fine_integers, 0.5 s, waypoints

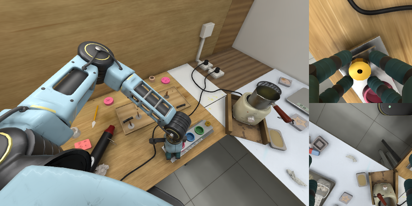R 271 -412 470, 0 0 -100, 0 100 0, 112, tips 19 -66 131, 19 66 131, -19 66 131, -19 -66 131. L 323 51 52, 0 0 -100, 86 50 0, 19, tips 18 17 132, 19 -18 131, -19 -17 131, -19 17 131. Base. Head 26 51. Camera 120 31 626, 56 27 -78, 44 -90 0
27100,-41179,46997,-18,-31396,-28,11170,1858,-6585,13116,1857,6570,13121,-1857,6570,13121,-1857,-6570,13121,32313,5150,5225,-15636,-27210,-7,1877,1841,1743,13154,1857,-1753,13140,-1857,-1698,13127,-1857,1680,13140,0,0,0,4502,8986

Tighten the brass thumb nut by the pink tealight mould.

27100,-41162,46999,-19,-31395,-19,11170,1858,-6583,13116,1857,6567,13123,-1857,6567,13123,-1857,-6567,13123,32300,5196,5012,-5101,-30926,-38,1905,1842,1779,13148,1857,-1825,13136,-1857,-1733,13115,-1857,1729,13127,7,1,-1,4496,8984
